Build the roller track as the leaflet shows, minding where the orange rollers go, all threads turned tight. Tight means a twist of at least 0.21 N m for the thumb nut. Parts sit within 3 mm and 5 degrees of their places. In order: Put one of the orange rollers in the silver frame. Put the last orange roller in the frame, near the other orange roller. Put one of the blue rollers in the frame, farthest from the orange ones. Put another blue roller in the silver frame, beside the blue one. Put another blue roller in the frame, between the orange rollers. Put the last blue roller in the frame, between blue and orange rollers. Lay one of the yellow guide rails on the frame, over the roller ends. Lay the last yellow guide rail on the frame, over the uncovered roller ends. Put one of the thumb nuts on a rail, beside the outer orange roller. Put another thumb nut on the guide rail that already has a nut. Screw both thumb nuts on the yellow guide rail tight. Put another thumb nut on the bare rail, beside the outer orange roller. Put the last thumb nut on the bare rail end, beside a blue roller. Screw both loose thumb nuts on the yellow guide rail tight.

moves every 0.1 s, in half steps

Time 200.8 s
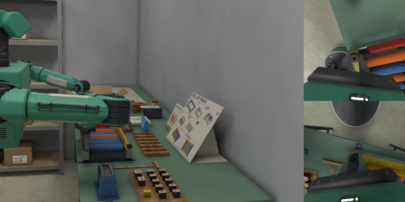C511 R430636649500600500447500585025e471574566 L409637740500600500595500468027e323564770

R498498499502614501500 L497498497500614500500
R500498497502614501500 L497498497500614500500
R500498497502616501500 L497498497502616501500
R500498497502616501500 L497498497503616500500
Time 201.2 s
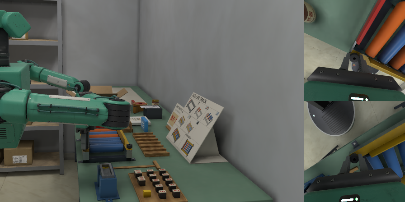C511 R430636649500600500526500597025e471576566 L410637740500600500541500409027e323564770

R500498497502616501500 L497498497500616500500
R500498497502614501500 L497498497502614501500
R500498497500614500500 L497498497502614501500
R500498497500616500500 L497498497502616501500
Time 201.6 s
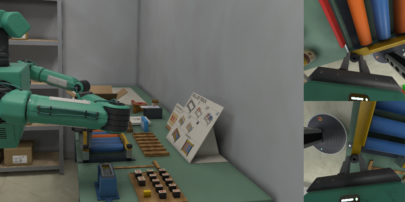C511 R430636649500600500588500547025e470580565 L410637740500600500462500408027e323564770

R500498497500616500500 L497498497501616498500
R500498497500616500500 L496498499501616498500
R500498497500614500500 L496498499503614500500
R500498497500616500500e497510500 L498498499503616500500e502512501
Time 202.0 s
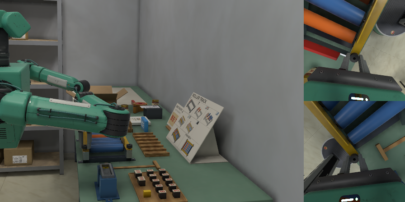C511 R430637649500600500595500467025e470583565 L409637740500600500406500465027e323563770

R500498497500616500500 L498498499502616501500
R500498497499616502500 L498498499502616501500
R500498497502616501500 L498498499503616500500
R500498497500614500500 L498498499503614500500
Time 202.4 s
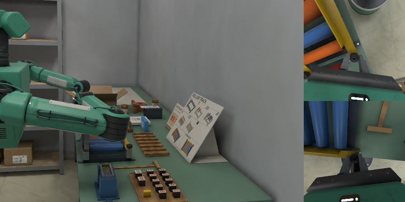C511 R430637649500600500540500408025e469586565 L409637740500600500411500546027e323565770

R500498497500614500500 L498498499503616500500
R500498497500614500500 L498498499500616500500
R500498497500616500500 L498498499502616501500
R500498497502616501500 L498498499503614500500
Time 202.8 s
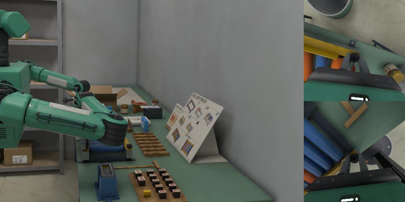C511 R430637649500600500460500408025e468591565 L409637740500600500473500596027e323565770

R500498497502608501500 L498498499501606498500
R500498497500570500500 L498498499502570501500
R500498497500528500500 L498498499502528501500
hold
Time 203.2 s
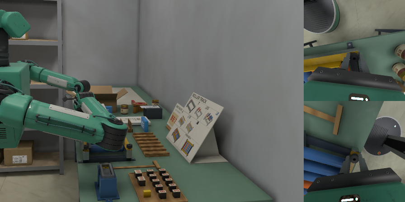C511 R430637649500600500426500432025e467595565 L409637740500600500514500599027e323565770

L498498499501500498500
hold
hold
R500498497500500500510 L498498499500500500510
L498498499500500500508
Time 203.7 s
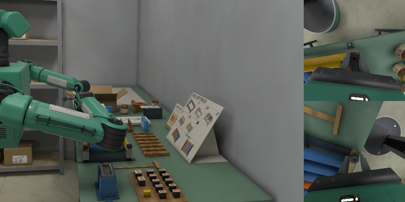C511 R430637649500600500426500433035e467595565 L409637740500600499514501599037e323564770

hold
hold
R497498497500490500500 L498498496501492498500
R497498497500454500500 L498498496500454500500
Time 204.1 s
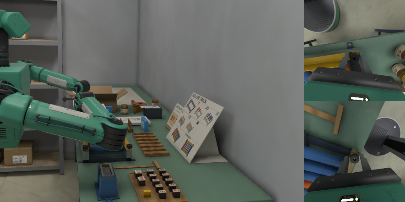C511 R430636649499600500430500428035e467595565 L409637740500600500508500600035e323564770

R498498499500412500500 L498496499500412500500
R498500499501390498500 L498496499500390500500
R498498499501386498500 L498496499500386500500
R497498497500384500500 L498498496500386500500
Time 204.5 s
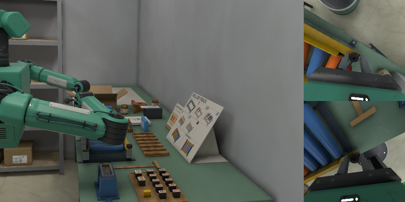C511 R430637649500600500499500400035e468590565 L409637740500600500437500577035e323564770

R498498499500384500500 L500498497500386500500
R498498499500384500500 L500498497498384499500
R500498497501386498500 L498498499498384499500
R498498496503386500500 L497496497500386500500
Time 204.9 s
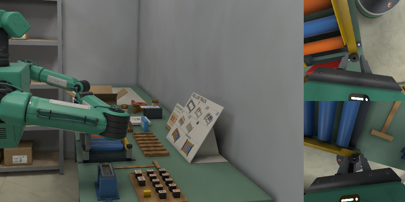C511 R430637649500600500566500425035e469585565 L409637740500600500401500516035e323564770

R498498496500384500500 L497496497500386500500
R498498499500384500500 L500498497500384500500
R497498500500386500500 L498498499500384500500
R498498499500386500500 L498498499500386500500
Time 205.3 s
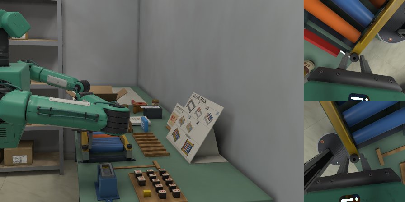C511 R430637649500600500600500507035e470581565 L409637740500600500428500431035e323564770

R500496497501384498500 L498496499500386500500
R500498497503384500500 L500498497498384499500
R497498497500386500500 L500498497501384498500
R498498499500386500500 L498498499500386500500
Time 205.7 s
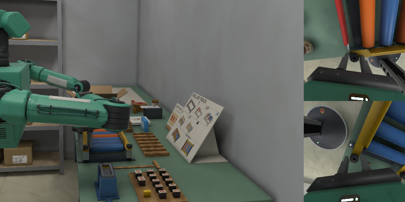C511 R430636649500600500563500578035e470578565 L409637740500600500501500400035e323564770

R498498499500386500500 L497496497500386500500
R500498497500386500500 L497496497500384500500
R497498497501384498500e499494502 L498498496500384500500e502510501
R498498499501384498500e500486503 L498498499500386500500
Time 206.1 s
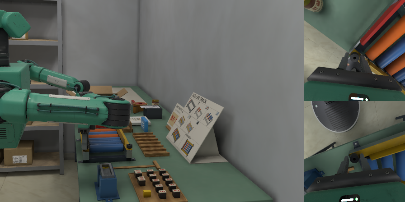C511 R430636649500600500485500599035e471576566 L409637740500600500574500433035e323564770

R498498499500386500500 L500496500500386500500
R500496497500386500500 L498498499500386500500
R498500496500386500500 L498500496500386500500
R500498497500384500500 L498496496500384500500
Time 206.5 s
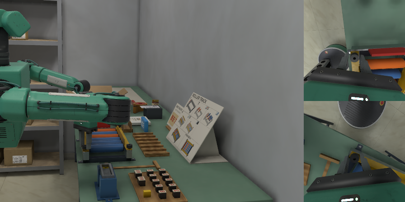C511 R430636649499600500418500557035e471572566 L409637740500600500600500508035e323564770

R498498499500384500500 L500496497500384500500
R498498499501384498500 L498496499500384500500
R498498499501394498500 L498498499500394500500e500508503
R498498499501432498500 L497498497500432500500
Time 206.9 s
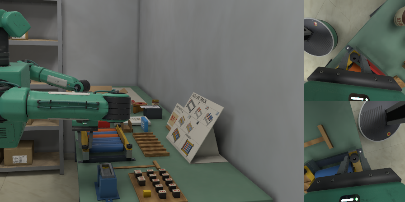C511 R430636649500600500401500483035e471571566 L409637740500600500565500576035e323564770

R497498497500472500500 L500498497500472500500
hold
R500498497500500500465 L498498499500500500465
hold
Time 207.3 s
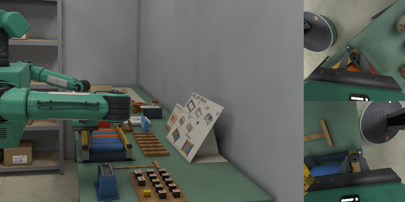C511 R430636649499600500403499477027e471570566 L409636740500600500561500579026e323565770

L497498497
hold
R498498499500508500500 L498498499500508500500
R498500499500546500500 L498498499501546498500
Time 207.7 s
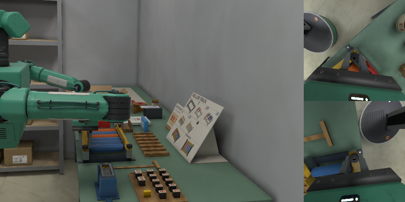C511 R430636649500600500402500483027e471571566 L409636740500600500565500576026e323565770

R498500499500588500500 L498498499501588498500
R498500499500610500500 L498498499501610498500
R498500499500614500500 L497498497501614498500
R500500497500614500500 L497498497501614498500
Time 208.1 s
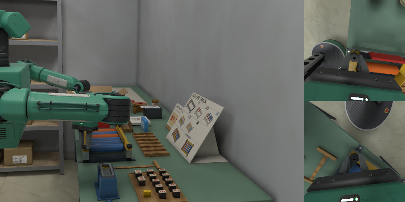C511 R430636649500600500412500547027e471572566 L409636740500600500598500519026e323564770

R500500497500616500500 L497498497501616498500
R500500497500616500500 L497498497500616500500
R498500499502616501500 L497498497500616500500
R498500499502614501500 L497498497500614500500
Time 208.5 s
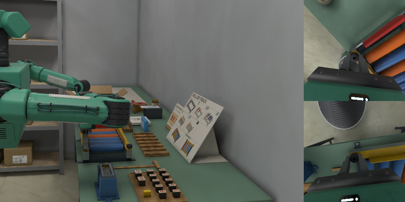C511 R430636649500600500485500599027e471575566 L409637740500600500574500433026e323564770

R498500499500616500500 L497498497502616501500
R498500499500614500500 L497498497501616498500
R498500499502616501500 L497498497501616498500
R498500499502616501500 L497498497503614500500
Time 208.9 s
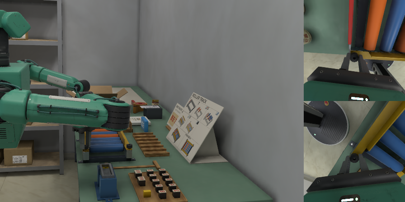C511 R430636649500600500563500578027e470578566 L410637740500600500501499400026e323564770

R498500499500614500500 L497498497502614501500
R498500499500614500500 L497498497502616501500
R498500499500616500500 L497498497503616500500
R498500499500616500500 L497498497503614500500
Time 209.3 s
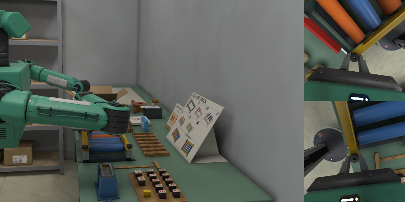C511 R430636649500600500600500507027e470581565 L409637740500600500428500431026e323564770

R498500499502614501500 L497498497502614501500
R500500497502614501500 L498498499500616500500
R500500497500614500500e497514495 L498498499500616500500e500508500
R500500497499616502500 L498498499503614500500
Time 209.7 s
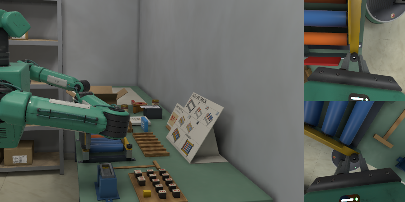C511 R430636649500600500574500432027e470584565 L409637740500600500400500502026e323564770

R500500497499616502500 L498498499503620500500
R500500497500614500500 L498498499500620500500
R500500497500614500500 L498498499500616500500
R500500497500616500500 L498498499503616500500
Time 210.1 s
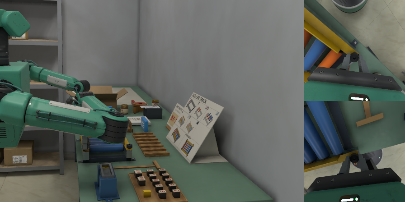C511 R430636649500600500500500400027e469589565 L409637740500600499437500577026e323564770

R500500497500616500500 L498498499503614500500
R500500497500614500500 L498498499503614500500
R500500497500608500500 L498498499503608500500
R500500497500570500500 L498498499503570500500
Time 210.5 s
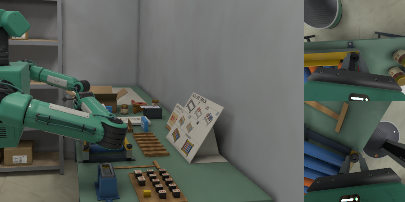C511 R430636649500600500430500428027e467594565 L409637740500600499509501600026e323564770

hold
hold
hold
R500500497500500500510 L498498499501500498510
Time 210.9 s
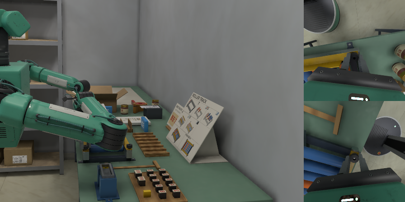C511 R430636649500600500427500432027e467595565 L409637740500600500513500599026e323564770

R500500497500500500508
hold
hold
R497498497500474500500 L497498497500476500500
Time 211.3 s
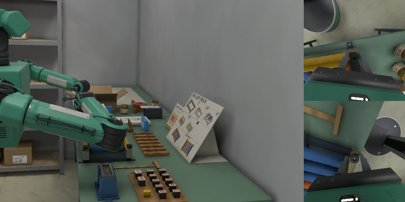C511 R430637649500600500427500431035e467595565 L409637740500600500512500599036e323564770

R497498497500430500500 L497498497500432500500
R498498499500398500500 L500498497500398500500
R498498499500388500500 L500498497500388500500
R498496499501386498500 L500498497500386500500
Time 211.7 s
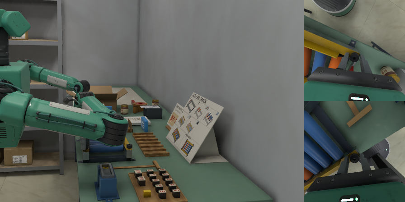C511 R430637649500600500490500401035e468591565 L409637740500600500445500584036e323564770

R498498496501384498500 L498496499498384499500
R500498497502384501500 L498496499498384499500
R498498499500386500500 L498496499500384500500
R498498499500386500500 L498498496500386500500
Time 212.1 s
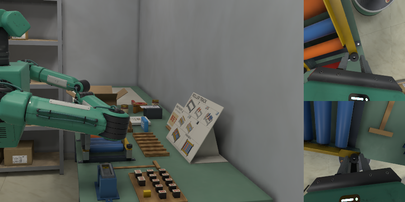C511 R430636649500600500566500425035e469586565 L409637740500600500401500516036e323564770

R498498499501384498500 L500500497498386499500
R498498499501384498500 L498498499498386499500
R497498497500386500500 L498496499500386500500
R497498497500386500500 L497498497500384500500
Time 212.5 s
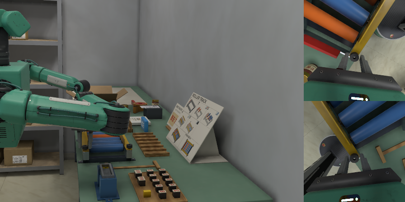C511 R430636649500600500600500497035e470581565 L409637740500600500421500439036e323564770

R500498497502386501500 L498498496500384500500e502508501
R500498497500384500500 L498498499498384499500
R500500497500384500500 L500498497498386499500
R498498499501384498500 L498498499500386500500
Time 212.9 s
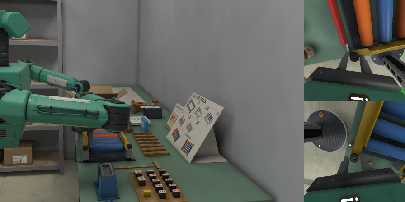C511 R430637649500600500570501572035e470578566 L409637740500600500491500400036e323564770

R498498499501386498500 L497498497500386500500
R497498497500386500500 L498498499500384500500
R497498497500384500500 L500498497500384500500
R498498499500384500500 L500498497500384500500
